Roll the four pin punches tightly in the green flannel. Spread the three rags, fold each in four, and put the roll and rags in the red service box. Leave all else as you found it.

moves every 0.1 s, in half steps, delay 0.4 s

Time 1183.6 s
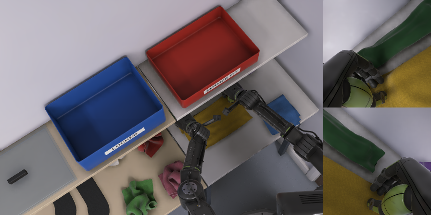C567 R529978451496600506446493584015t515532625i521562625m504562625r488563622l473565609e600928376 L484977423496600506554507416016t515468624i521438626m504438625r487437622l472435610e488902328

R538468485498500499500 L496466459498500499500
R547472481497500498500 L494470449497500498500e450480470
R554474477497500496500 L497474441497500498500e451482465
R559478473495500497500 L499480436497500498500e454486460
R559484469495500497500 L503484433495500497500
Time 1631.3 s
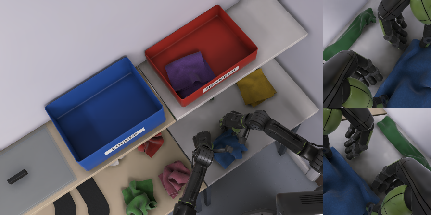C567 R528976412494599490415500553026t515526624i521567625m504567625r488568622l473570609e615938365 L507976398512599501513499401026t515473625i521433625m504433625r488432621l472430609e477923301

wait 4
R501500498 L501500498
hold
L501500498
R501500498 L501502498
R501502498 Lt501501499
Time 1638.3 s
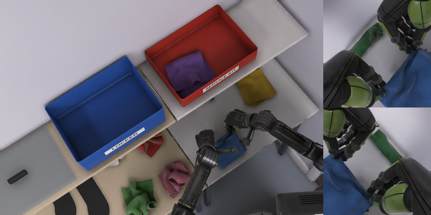C567 R530961408490599495416494554000t516542624i524553626m504552625r487547622l472549610e619938365 L509960395509599507513506401000t515461625i521447626m504447626r488453622l472451609e474922299

R508456498505500503500 L508456498505500503500
R508456498505500503500 L507456499507500504500
R508456498507500504500 L510456499507500504500
R510458499507500504500 L510456499505500503500
R508464498 L507464499505500503500
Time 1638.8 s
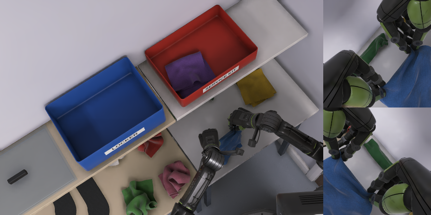C567 R533949407486599501416488553000t516542624i524553626m504552625r487547622l472549610e622937366 L512948393505599513513512402000t515461625i521447626m504447626r488453622l472451609e472920299

R505474498503500502500 L505474498
R501486498 L502484497502500501500
hold
L499498497
hold
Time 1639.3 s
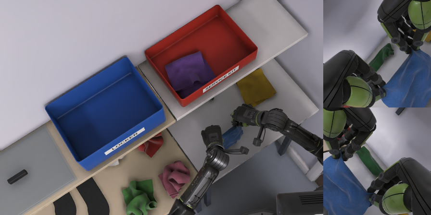C567 R535939407483598506417483553000t516542624i524553626m504552625r487547622l472549610e623935369 L514938394502598518513517402000t515461625i521447626m504447626r488453622l472451609e472917302

hold
hold
hold
hold
hold
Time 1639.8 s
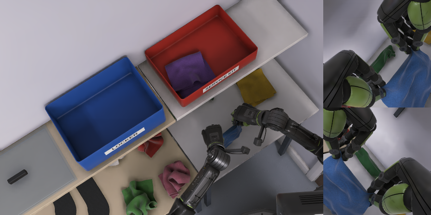C567 R535937407483598507417482553000t516542624i524553626m504552625r487547622l472549610e623935369 L514936394501598519513519403000t515461625i521447626m504447626r488453622l472451609e472917303

hold
hold
hold
hold
hold
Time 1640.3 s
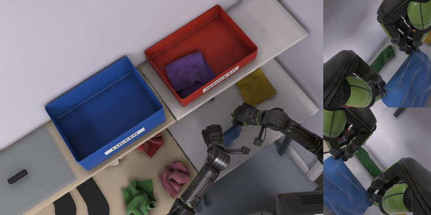C567 R535937407483598507417482553000t516542624i524553626m504552625r487547622l472549610e623935369 L514936394501598519513519403000t515461625i521447626m504447626r488453622l472451609e472917303

hold
hold
R503484499502500501500 L502486501502502501500
R504470500503498502500 L504470505503502504500
R507454504507498504500 L510452506506500506500
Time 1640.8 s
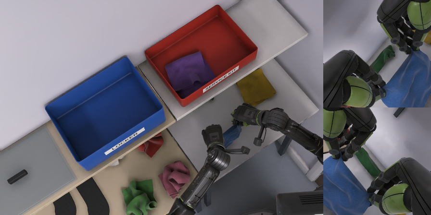C567 R535937407483598507417482552000t516542624i524553626m504552625r487547622l472549610e623935369 L514936394501598519513519403000t515461625i521447626m504447626r488453622l472451609e472917303

R510442506509500505500 L512442507509500505500
R510436506508500507500 L511436509509500505500
R510438506508500507500 L509436508509500505500e499470527
R509438508510500506500 L510436506510500506500
R509436505510500506500 L510438506510500506500
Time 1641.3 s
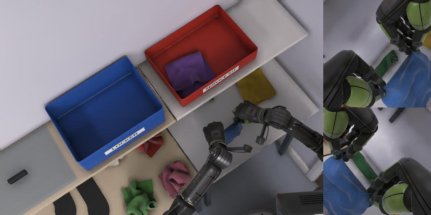C567 R536931408481598510417479551000t516542624i524553626m504552625r487547622l472549610e623933371 L515930395499598521512521403000t515461625i521447626m504447626r488453622l472451609e472915306

R509436505509500505500 L509436508510500506500
R510436506509500505500 L509436508510500506500
R510436506510500506500e487480523 L510438506509500505500
R509438508510500506500 L510438506509502505500
R508438507509500505500 L508436507508500507500
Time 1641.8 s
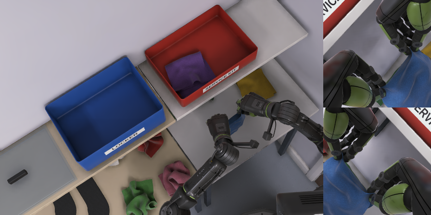C567 R538912411475595519419469549000t515542624i524553626m504552625r487547622l472549610e622928378 L518912398493595531510531405000t515461625i521447626m504447626r488453622l472451609e473908313

R509436508507500504500 L509436508509500505500
R509438508507500504500 L509438508507500504500
R509438508506500506500 L509438509507500504500e507456524
R509438508506500506500 L509436509507500504500
R509438508505500503500 L511438509505500503500
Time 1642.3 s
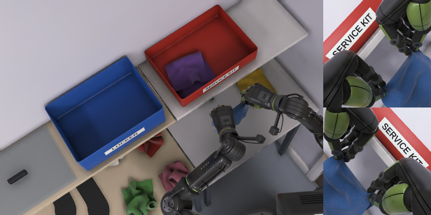C567 R541897414470592526420461546000t515542624i524553626m504552625r487547622l472549610e619922385 L521896401489592538508539408000t515461625i521447626m504447626r488453622l472451609e475900320

R509436508505500503500 L509438508505500503500
R510436510507500504500 L509438508507500504500
R509438509507500504500 L509438509507500504500
R509438508507500504500 L509436509507500504500
R509438508505500503500 L509438508507500504500
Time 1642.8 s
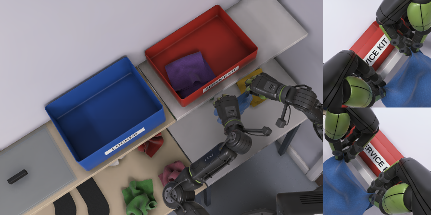C567 R544878418467589532422455544000t515542624i524553626m504552625r487547622l472549610e616912392 L524878405485589543506545411000t515461625i521447626m504447626r488453622l472451609e477889327

R509438508505500503500 L509440508505500503500
R508450507505500503500 L508450507505500503500
R505464503505500503500e490482506 L505464503
R501480498 L500480500
L499492497
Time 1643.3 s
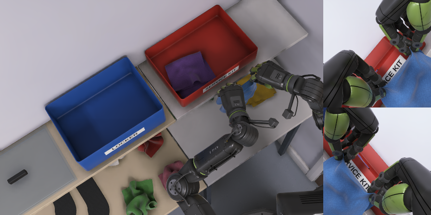C567 R546862422464586536424450541000t515542624i524553626m504552625r487547622l472549610e613901398 L526861409482586548504550413000t515461625i521447626m504447626r488453622l472451609e482878332

hold
hold
hold
hold
L498498495
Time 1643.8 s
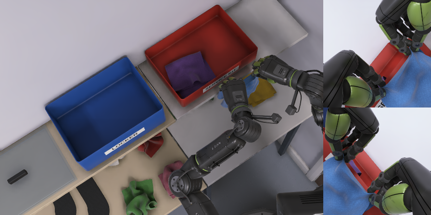C567 R547855423462584539424448540000t515542624i524553626m504552625r487547622l472549610e611896400 L527855410481585550504551414000t515461625i521447626m504447626r488453622l472451609e484872334

R498496495
hold
hold
hold
hold
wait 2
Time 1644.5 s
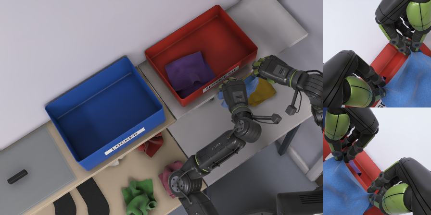C567 R547855423462584539424448540000t515542624i524553626m504552625r487547622l472549610e611896400 L527855410481584550504552414000t515461625i521447626m504447626r488453622l472451609e484872334

B505500500
B516500500
B528500500
R491504509498500499500 B534500500
R491504509 B534500500
L496500500 B527500500
B515500500
hold
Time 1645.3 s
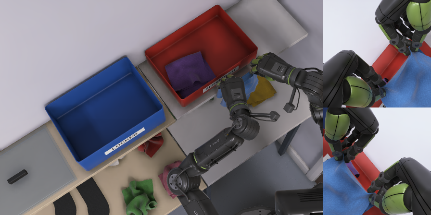C567 R545854426462584539425447539000t515542624i524553626m504552625r487547622l472549610e608896405 L525854414481584550504552415000t515461625i521447626m504447626r488453622l472451609e480873339

hold
hold
hold
hold
hold
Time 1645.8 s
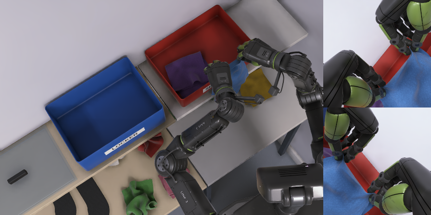C567 R536856439463585538424449540000t515542624i524553626m504552625r487547622l472549610e602895415 L516855426481585550504551414000t515461625i521447626m504447626r488453622l472451609e474872349

hold
hold
hold
hold
hold
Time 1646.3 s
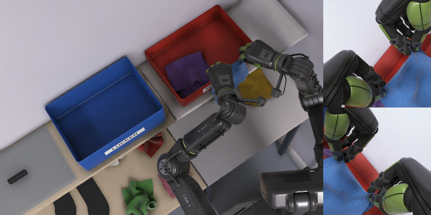C567 R537856438462585538424448540000t515542624i524553626m504552625r487547622l472549610e602896414 L517855425481585550504551414000t515461625i521447626m504447626r488453622l472451609e474873348

L496500500
hold
hold
R499498502498500499500 L499496502498500499500
R497496510497500498500 L499496511497500498500e499484502
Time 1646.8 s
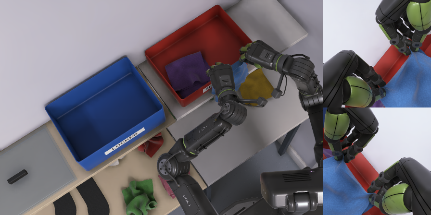C567 R537855437462584538424448540000t515542624i524553626m504552625r487547622l472549610e602896415 L518855424481584550504552414000t515461625i521447626m504447626r488453622l472451609e474872348

R494496522493500496500e498496503 L497496521494500494500e498472499
R494496531491500492500e498494503 L492496530491500492500e502466501
R492496535491500492500 L492496535491500492500e503464499
R490498534491500492500 L490498534492500493500e504464500
R490500531491502495500 L488500530491500495500e502468497
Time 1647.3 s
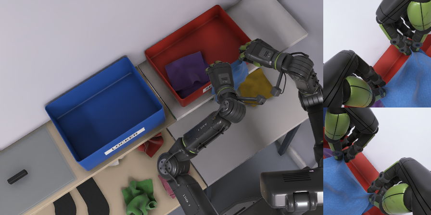C567 R537855439463585537424449541000t515542624i524553626m504552625r487547622l472549610e601895415 L517855426482585549504550414000t515461625i521447626m504447626r488453622l472451609e474871348

R488500530493502496500 L486500529493500496500e502468497
R484506528493500496500 L486506529494500494500e504476497
R483506530493500496500 L483506530494500494500e507476499
R482508529496500495500 L484510528495500497500e509480500
R483508527496500495500 L484510525495500497500e509480500
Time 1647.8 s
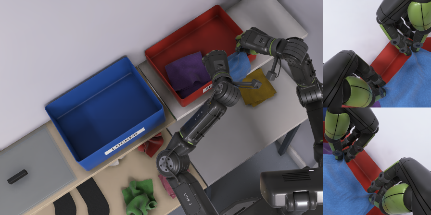C567 R535856448468590529421458545000t515542624i524553626m504552625r487547622l472549610e599890416 L515855436487591540507542409000t515461625i521447626m504447626r488453622l472451609e475861348

R484514525495500497500 L484514525496500495500e509482500
R483516522497500498500 L485516523497500496500e507486499
R483518522497500498500 L483518522497500498500e511488501
R483518522 L482518520497500498500e511490504
R488514518498500499500 L486514517e511494504
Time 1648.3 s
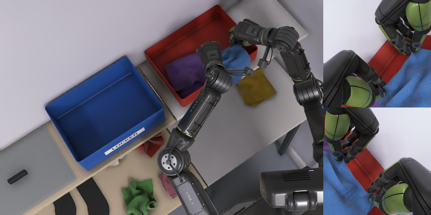C567 R531859457473594523419465548000t515542624i524553626m504552625r487547622l472549610e596886417 L511858444490593534509535407000t515461625i521447626m504447626r488453622l472451609e477854348

R491510511 L490510510499500497500e510496506
R494504503 L494506503e507500504
R497500498
hold
hold
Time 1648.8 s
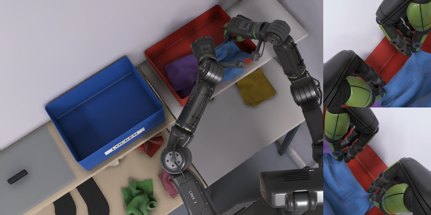C567 R527864464474595519419468549000t515542624i524553626m504552625r487547622l472549610e593886416 L506863451493595531510532406000t515461625i521447626m504447626r488453622l472451609e479850348

R500498496498500499500
hold
hold
hold
hold
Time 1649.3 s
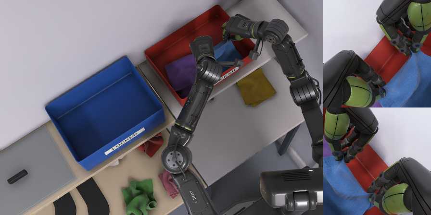C567 R526865465474595519419468549000t515542624i524553626m504552625r487547622l472549610e593886416 L506864452494595531510531406000t515461625i521447626m504447626r488453622l472451609e479850348

R500488496 L501488494
R501478494 L501478494e511484501
R502468492 L504468493500502500500e514468496
R503460490 L504462489e514462496
R504458489 L505458487e515464494
R506460485 L506458485e516464493
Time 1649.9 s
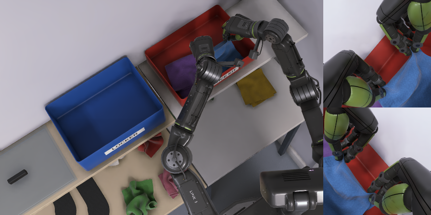C567 R526864465475595518419469549000t515542624i524553626m504552625r487547622l472549610e593885416 L506864452494595531510531406000t515461625i521447626m504447626r488453622l472451609e479850348

R508464482 L508462482502500501500e510466490
R512464479503502499500 L510464478e504474489
R513464477503502502500 L512464475502500501500
R512468475503500502500 L512468475503500502500
R510472478 L510472478
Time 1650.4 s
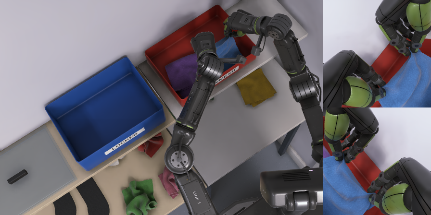C567 R527855463475595518419469549000t515542624i524553626m504552625r487547622l472549610e591878417 L507854451494595531510531405000t515461625i521447626m504447626r488453622l472451609e482840346

R507478483 L507480483e504484493
L503488490
R500496496
hold
hold
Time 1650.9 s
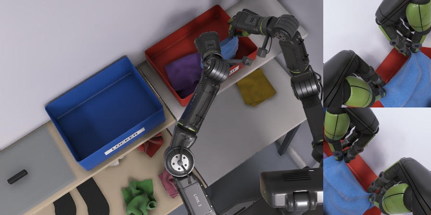C567 R530847459474594521419467549000t515542624i524553626m504552625r487547622l472549610e592874418 L510846446492594533509533406000t515461625i521447626m504447626r488453622l472451609e481834342

hold
hold
hold
hold
hold
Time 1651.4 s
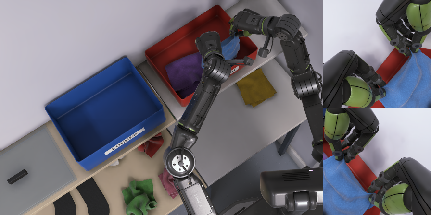C567 R531846458474594521419467549000t515542624i524553626m504552625r487547622l472549610e592873418 L511845445492594533509533406000t515461625i521447626m504447626r488453622l472451609e481832342

hold
hold
hold
hold
hold
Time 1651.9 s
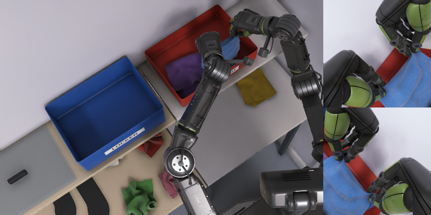C567 R531845458474594521419467549000t515542624i524553626m504552625r487547622l472549610e592873418 L511845445492594533509533406000t515461625i521447626m504447626r488453622l472451609e481832342

hold
hold
hold
hold
hold
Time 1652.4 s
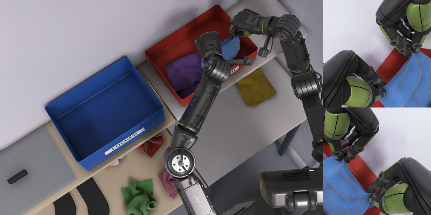C567 R531846458474594521419467549000t515542624i524553626m504552625r487547622l472549610e592873418 L511845445492594533509533406000t515461625i521447626m504447626r488453622l472451609e481832342

R497504498 L497504498
R494510503 L495512502
R491518509 L492520507
R489524512 L489526512
R488526514 L489528515498500499500
R488526514 L489526515
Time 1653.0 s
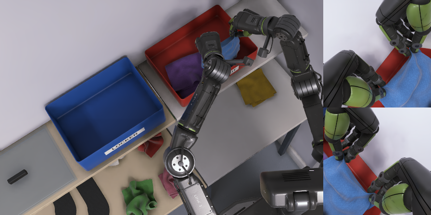C567 R530846458474594521419467549000t515542624i524553626m504552625r487547622l472549610e592874418 L510846445492594533509533406000t515461625i521447626m504447626r488453622l472451609e481832342

R488524514498498499500 L488524514
R488522514 L486524513
R487524515 L488526514498500499500
R488524516500502500500 L487524515
R488524516 L488524516
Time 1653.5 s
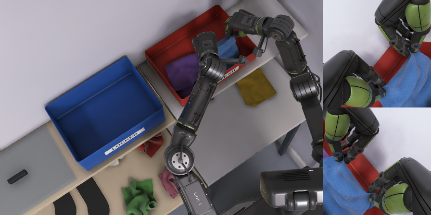C567 R527854462474594520419467549000t515542624i524553626m504552625r487547622l472549610e592878417 L508853450493595532509532406000t515461625i521447626m504447626r488453622l472451609e481837344

R487522515498500499500 L487524515
R487524515 L488524514498500499500
R487522515498500499500 L485524515
R487524515 L485524515499500497500
R487522515498500499500 L488524514497500496500
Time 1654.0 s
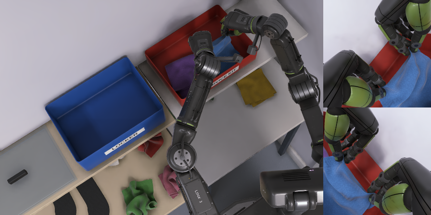C567 R524861468475595519419469549000t515542624i524553626m504552625r487547622l472549610e591881417 L504860455493595531509531406000t515461625i521447626m504447626r488453622l472451609e483842347

R488524516 L488524514
R488522516499500497500 L488526514498498499500
R489524515497500496500 L487528511
R490524513 L488526509498500499500
R492520509 L490520506
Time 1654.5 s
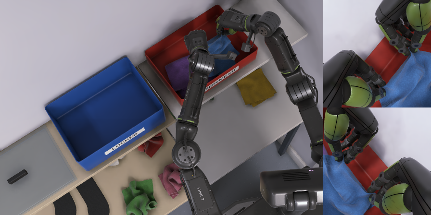C567 R521868473476596516418471550000t515542624i524553626m504552625r487547622l472549610e589882416 L501867461495596529510529405000t515461625i521447626m504447626r488453622l472451609e486847350

R494514506500500500500 L495514502498500499500
hold
L499500493
R498496495
hold
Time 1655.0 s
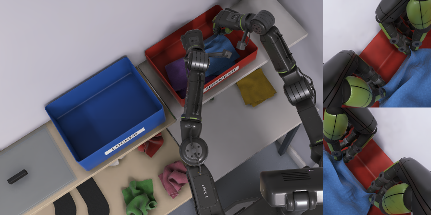C567 R518875478477596515418473550000t515542624i524553626m504552625r487547622l472549610e587883416 L498874465496596527511527404000t515461625i521447626m504447626r488453622l472451609e493851354

hold
hold
L500500491
hold
L499498490
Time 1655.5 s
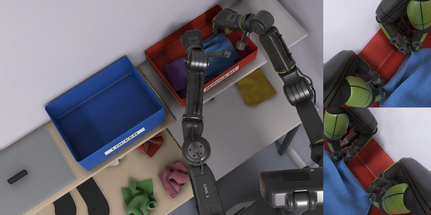C567 R518876478477596515418473550000t515542624i524553626m504552625r487547622l472549610e587883416 L497875465496596526511527404000t515461625i521447626m504447626r488453622l472451609e495852354

hold
hold
hold
Rt503525488i496485494m501494497r500502500l500501500 Lt503471487i499518493m500508496r500499500l500498500
Rt501510495i497495497m501502499r500508500l499505500 Lt502487494i500506497m500500498r499492501l499493500
Rt500493499i498508499m500511500r500515500l499515500 Lt501505498i502491500m500490499r500487500l499482501
